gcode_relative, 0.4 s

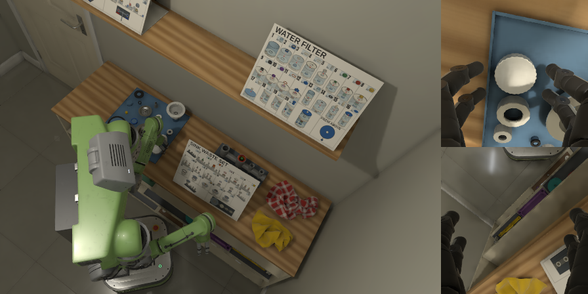R 361 -141 161, 0 0 -100, 0 100 0, 126, tips 18 -74 147, 18 74 147, -18 74 147, -18 -74 147. L 216 429 46, 0 0 -100, -85 53 0, 73, tips 18 44 146, 18 -45 147, -18 -45 147, -18 45 147. Base. Camera 199 -472 1775, 19 43 -88, 97 -20 12

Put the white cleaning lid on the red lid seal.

T2 G91 G1 X-0.4 Y1.7 Z-12.7 A0.0 B0.0 C0.0 S51.9
T2 M100 (thumb) 0.0 -12.0 0.0
T2 M100 (index) 0.0 11.2 0.0
T2 M100 (middle) 0.0 11.7 0.0
T2 M100 (ring) 0.0 -11.5 0.0
